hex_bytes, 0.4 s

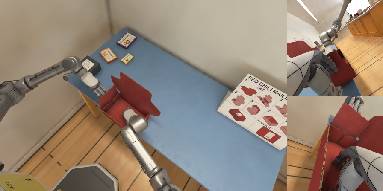R -57 1008 328, 3 100 -1, -50 3 86, 74, tips 11 6 134, 26 95 135, 7 97 135, -11 97 131. L -243 920 466, 27 94 -21, -74 34 58, 44, tips 14 -24 133, 24 -84 136, 7 -86 135, -12 -88 131. Base. Camera 1828, 3 89 45, 100 -3 0

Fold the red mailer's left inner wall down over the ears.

80080080080080080042C8008008007F780E8018008008008008008007FA65C7C98008008007B67ED96385080B75481F8007AA818800800800800800800
